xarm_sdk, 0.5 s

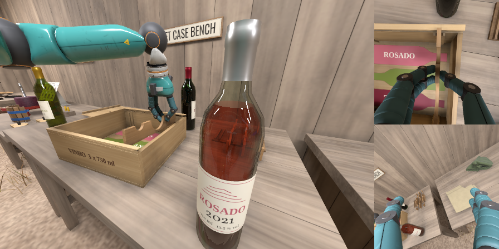R 290 -305 510, 87 24 -43, 4 -91 -42, 126, tips 0 -75 146, 12 74 147, -12 74 147. L 429 429 120, 19 17 -97, 40 -91 -8, 3, tips 0 12 145, 12 -8 147, -12 -7 146. Base. Head 44 21. Camera 175 65 255, 67 65 -35, 70 -72 0
right.set_servo_cartesian([290.1, -304.7, 509.6, -135.3, -53.1, -35.5])
right.set_gripper_position(850)
right.move_thumb(0.0, -74.9, 145.6)
right.move_index(11.5, 73.6, 146.7)
right.move_middle(-11.5, 73.6, 146.7)
left.set_servo_cartesian([429.4, 429.5, 120.2, -175.1, -14.3, 22.6])
left.set_gripper_position(17)
left.move_thumb(0.0, 12.1, 145.4)
left.move_index(11.5, -7.9, 146.6)
left.move_middle(-11.5, -7.2, 146.4)
base.move(0.0, 0.0, 0.0)
head.move(44.2, 20.5)

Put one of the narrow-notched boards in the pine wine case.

right.set_servo_cartesian([290.2, -304.6, 509.7, -135.3, -53.1, -35.5])
left.set_servo_cartesian([429.2, 431.4, 129.8, -175.3, -15.7, 22.3])
left.set_gripper_position(0)
left.move_thumb(0.0, -4.1, 137.9)
left.move_index(11.5, 5.1, 140.6)
left.move_middle(-11.5, 3.0, 141.8)
base.move(-0.1, 0.2, 0.0)
head.move(44.0, 20.5)
